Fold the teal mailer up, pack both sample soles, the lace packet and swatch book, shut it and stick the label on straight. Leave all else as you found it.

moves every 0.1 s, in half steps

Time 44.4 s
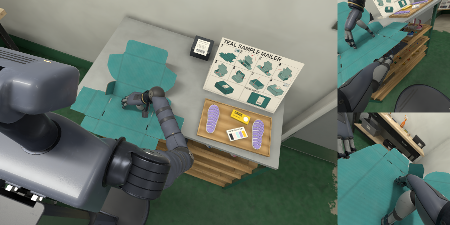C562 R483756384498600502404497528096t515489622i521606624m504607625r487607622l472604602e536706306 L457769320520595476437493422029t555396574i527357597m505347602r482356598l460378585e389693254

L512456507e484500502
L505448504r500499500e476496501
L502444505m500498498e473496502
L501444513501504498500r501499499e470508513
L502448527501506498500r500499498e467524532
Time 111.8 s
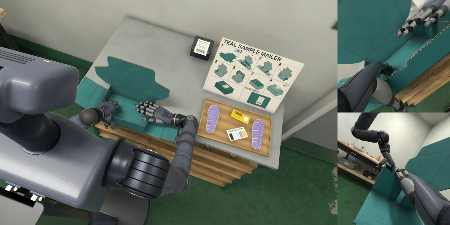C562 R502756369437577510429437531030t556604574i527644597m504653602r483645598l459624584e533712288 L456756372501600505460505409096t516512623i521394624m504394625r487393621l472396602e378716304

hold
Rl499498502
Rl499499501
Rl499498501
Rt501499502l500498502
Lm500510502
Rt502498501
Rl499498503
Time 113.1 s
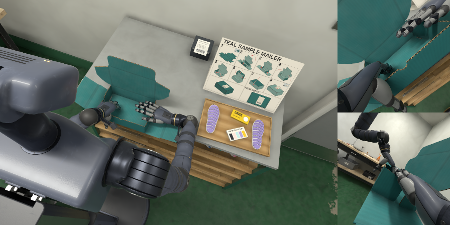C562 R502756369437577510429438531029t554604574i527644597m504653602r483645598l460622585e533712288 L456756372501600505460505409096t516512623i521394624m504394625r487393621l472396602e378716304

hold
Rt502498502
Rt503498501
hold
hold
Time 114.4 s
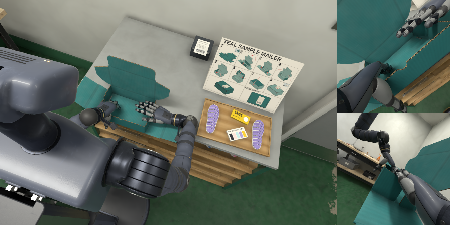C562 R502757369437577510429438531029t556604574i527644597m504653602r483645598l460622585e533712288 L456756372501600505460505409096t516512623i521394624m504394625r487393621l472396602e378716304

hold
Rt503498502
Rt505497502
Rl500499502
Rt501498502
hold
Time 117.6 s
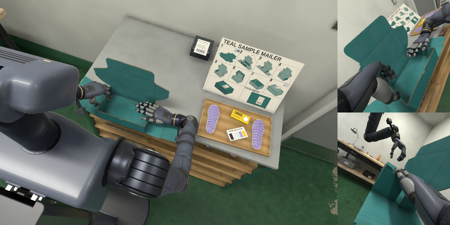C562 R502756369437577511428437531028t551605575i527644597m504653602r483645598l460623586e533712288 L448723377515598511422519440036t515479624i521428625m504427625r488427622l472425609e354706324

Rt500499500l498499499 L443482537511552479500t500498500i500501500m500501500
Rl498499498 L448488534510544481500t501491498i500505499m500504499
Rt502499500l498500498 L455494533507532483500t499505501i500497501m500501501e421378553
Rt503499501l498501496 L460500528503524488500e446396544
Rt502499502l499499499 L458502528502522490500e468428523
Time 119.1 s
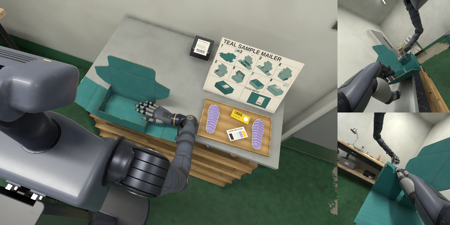C562 R502757369437577510428438532028t551605574i527644597m504653602r483645598l460623583e533712288 L402733401560579493421561511034t515478624i521429626m504429626r488428622l472426609e339689339

L496568498
Rt500499502l499498503 L502522501
Rt501499502l499498503
hold
Rl498498503
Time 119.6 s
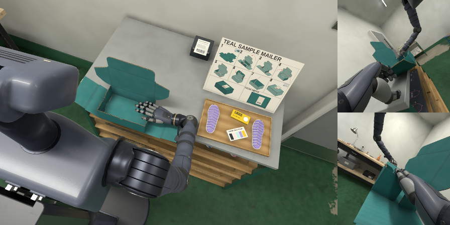C562 R502757369437577511428438531029t550605575i527644597m504653602r483645598l461623585e533712288 L400745400564577492424564511034t515478624i521429626m504429626r488428622l472426609e343693341

Rl498498502
Rt501499501 L514500497
Rl499498502 L533498490499500502500
Rl499498502 L543494492502506505500
L543486497502516510500
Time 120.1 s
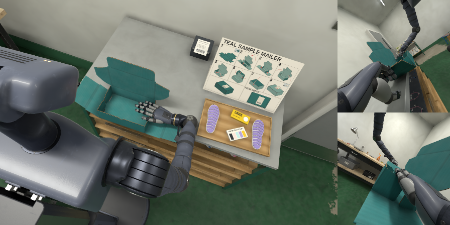C562 R502757369437577511428438531028t550605575i527644597m504653602r483645598l460622586e533712288 L407744398561579490423562514034t515478624i521429626m504429626r488428622l472426609e343693340

Rt501499500 L541478500502522510500
L539474499501522509500
Rt501500501 L538474497500514504500
Rt503499501 L536474492
Rt500499501 L535474489e494494499
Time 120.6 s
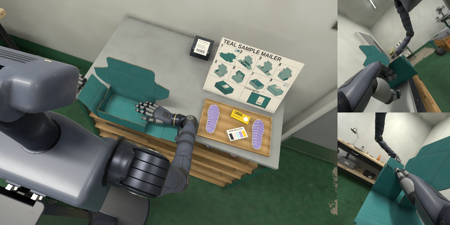C562 R502757369437577511428438531028t551605574i527644597m504653602r483645598l460622585e533712288 L417737396555582484422558525034t515478624i521429626m504429626r488428622l472426609e345692345

Rt500499501l499499501 L534474491
Rt499500501 L536474492
Rt499500501 L539476490m500499499
L539478490
L539484490
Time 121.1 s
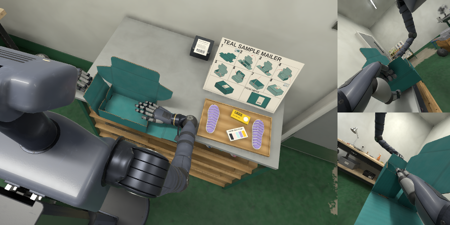C562 R502757369437577510428438531027t549606574i527644597m504653602r483645598l460623585e533712288 L426730394556581484423558525034t515478624i521429626m504429625r488428622l472426609e344691345

Rt501499502 L541490489499502502500
L541492489
Rt500498502 L539496490m500498501
Rt501498502 L537500490
Rt502498502 L538502488
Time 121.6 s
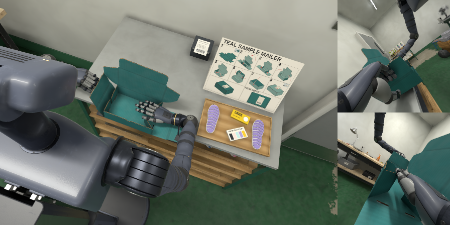C562 R502756369437577511429437531029t551605575i527644597m504653602r483645598l459623584e533712289 L435727391556581483423559525034t515478624i521429626m504429625r488428622l472426609e346693345

Rt502498502 L538504488
Rt499500501l501498503 L539508490
Rt503500499 L538512492
L535512493
L527514492502500505500m500498500
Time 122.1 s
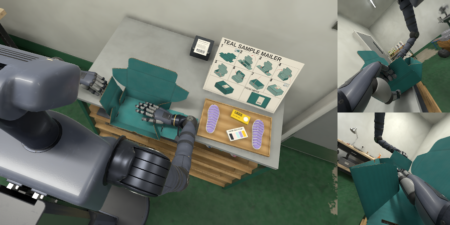C562 R502759369437577509429438533030t555604575i527644597m504654602r483645598l460621587e533712289 L444729389555582483422558525034t515478624i521429626m504428625r488428622l472426609e350696346

Rt502500499 L521518492503500508500e505500509
Rt501500499l500501498 L518522493504500510500m500499500
L516524494506500518500
L513526495508500523500m500501500
Rl500501499 L510524498508500527500
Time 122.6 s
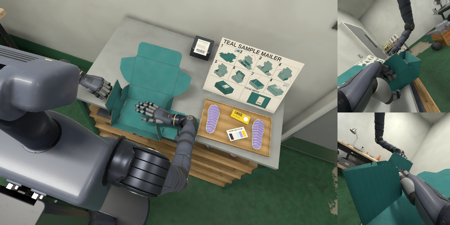C562 R502758369437577508429438533029t556604574i527644597m504654602r483645598l460622585e533712289 L448735387544589486415546528035t515478624i521429626m504427625r488428622l472426609e352696349

Rt500500501 L507518499509500530500
L503514497511500531500
L503510497511500531500
Rt501500500 L505512498509500530500
Rt501500500 L505518498509500530500
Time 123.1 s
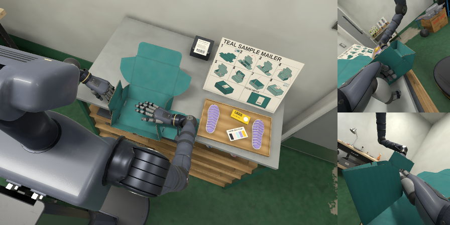C562 R502758369437577508429438533030t557604575i527644597m504654602r483645598l460623585e533712289 L448741387514599495406514530034t515478624i521429626m504428625r488428622l472426609e354693355

L504524500509500525500m500501500
Rt501500500 L504528500508500521500
Rt501500500 L503532497505500513500
L503532499
L500532500m500499501
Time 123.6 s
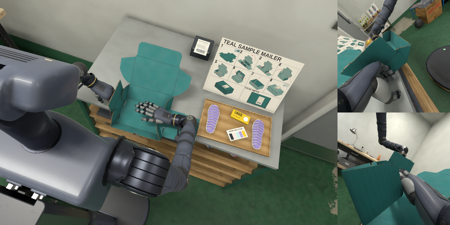C562 R502758369437577508429438533030t557604574i527644597m504654602r483645598l460623585e533712289 L448749387500600500405500531033t515478624i521429626m504429625r488428622l472426609e358694358

L500530500
Rt499501500 L501522498
Lm500499500
Rt499500500
Rt498501500
Rt499501500 Lm500498499
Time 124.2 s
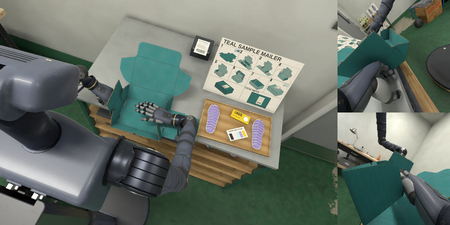C562 R502758369437577508429438533030t557604574i527644597m504654602r483645598l460623585e533712289 L448752387501600500405501531033t515478624i521429626m504429626r488428622l472426609e359695357

hold
hold
R500500496t501499500 L501498498m499498500
hold
hold
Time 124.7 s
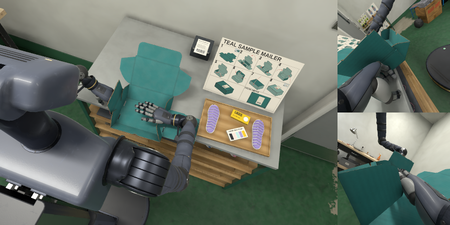C562 R502758369437577508428438533030t555604574i527644597m504654602r483645598l460623585e533712288 L448752387501600500405501531034t515478624i521429626m504428625r488428622l472426609e359695357

Rt499500500
Rt502499500
Lt500495500i500506499m501504500r500505500l500505500
Rt504499500 L500500500
Rt504499500 L500502500i500506500m500504500r500505500l500505500
Rt502499500 L497502501t500496500i500504500m500504500r500505500l500505500
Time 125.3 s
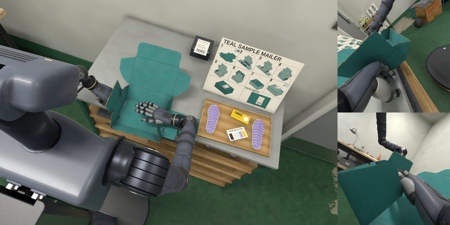C562 R502758369437578508428439533031t559603574i527644597m504654602r483645598l460623585e533712288 L448752387501600500405500531024t515473624i521435625m504432625r488433622l472431609e359695357

Rt497501501 L496500500498500499500t500496500i500504500m500504500r500505500l500505500
Rt496501501 L495500502498500495500t500496500i500505500m500504500r500505500l501506500
L495500502497500488500t500496500i500504500m500504500r500505500l501506500
Rt498501500 L493498501496500485500t500496500i500505500m500504500r500505500l500506500
L493498501494500484500t500496500i500505500m500504500r500505500l500505500
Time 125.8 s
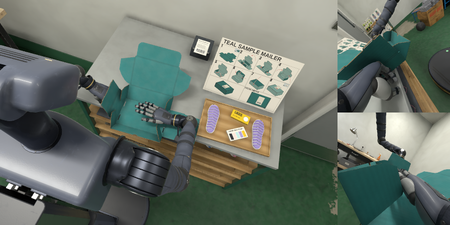C562 R502758368437577508428438533030t555604575i527644597m504654602r483645598l460623585e533712288 L447752387508600498405509531012t515467624i521441625m504439625r488441622l473440609e357695355

L492500503494500482500t500496500i500505500m500504500r500505500l500505500
Rt501500500 L492500503496500485500t500496500i500505500m500504500r500505500l500506500
L495500502497500492500t500495500i500505500m500504500r500505500
Rt501500500 L497500501500500500500t500495500m500504500
Rt499500500 L503502499504500510500t500495500m500504501r500502500
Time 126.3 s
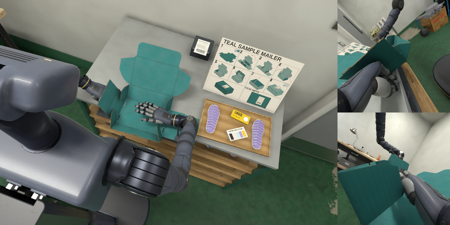C562 R502758368437577508429438533030t556604575i527644597m504654602r483645598l460623585e533712288 L445752388518598494407519530000t515461625i521448626m504445625r488448622l472447609e355696352

L505502498507500520500m500502500
L507502499507500525500t501486495i499508497m500503498
L505502498509500525500t504471486i498517493m500507496
Rt500501499 L504502500509500524500t504472486i498517493
Rt499501499 L504502500507500520500t503482492i499513495m500504499
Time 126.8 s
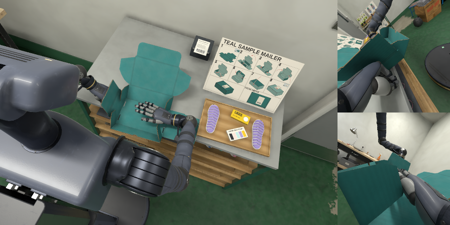C562 R502758369437577508428439533030t555604574i527644597m504654602r483645598l460623585e533712288 L446753388497600502405497531000t514454623i521448626m504449624r488449622l472447609e358695357

Rt500500499 Lt502493497i500507497m501501500
L503498499501500503500t501502500i500502499m501499501
Rt502499500 Lm500499500
Rt500500501
R501498498t501500501 L490498502499498497500i500501499r500499500l500499500
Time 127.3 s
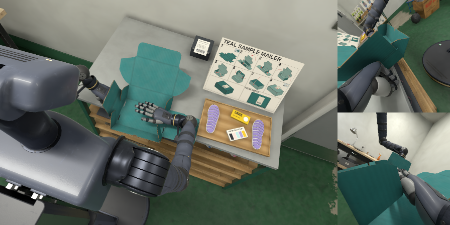C562 R502758369437578508428439533029t555604574i527644597m504654602r483645598l460623585e533712288 L446753387492600503405492530000t514457623i522449626m504448625r488449622l472447609e360695358

R502484501t500500501 L460488513496488485500t500507500i501494501m500493501r499492501l499492501
R500468500t501500500 L433476526492482473500t500518501i500483501m500483501r500485500l500485501
R498458499t499500500 L422466530491490466500t500523501i500479501m500481501r500482500l500481500
R498456499 L425458529489498460500i499483499m500486500r501488499l501488499
R500454500500500500500t500499500 L434446526489502454500t501509500r500491500l501492499
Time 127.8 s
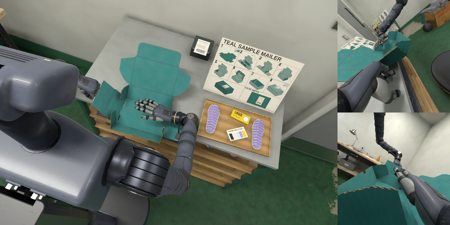C562 R502750368437577508428438533029t555604574i527644597m504654602r483645598l460623585e534712286 L431746393518598496404518522035t514478624i522428626m504429626r487431622l472428610e344688351

R500450504500500496500t501500500 L449438524488504451500t501503500i499497499r500495500l500495499
R495444511499500487500 L472436514488504451500t501500500i499500500
R490438519498498475500 L498438504489502450500l500498500
R485432530497496462500 L528438497487502449500
R480426537497496451500 L540444493487502453500
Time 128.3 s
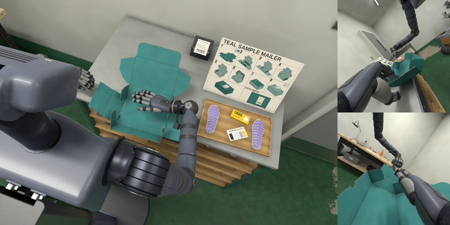C562 R500734373453588506417454533030t556604574i527644597m504654602r483645598l460623585e540709288 L427727396560579486424562520039t515480624i521426626m504426625r487426622l472423609e342690345

R477422544498496443500t501500500 L528468495492500473500
R480430542499498447500
R488460523500500470500t499500500
Rt497501500
Rt496501500
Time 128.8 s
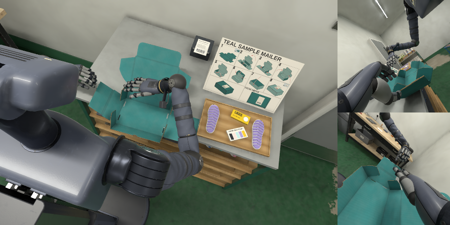C562 R497721381487599505406487532030t556604574i527644597m504654602r483645598l460623585e545703302 L431723395569570483432571517039t515480624i521426626m504426626r487426622l472423609e345693344

R503500499t499501500
hold
hold
R497500501
R497500501 L500502500
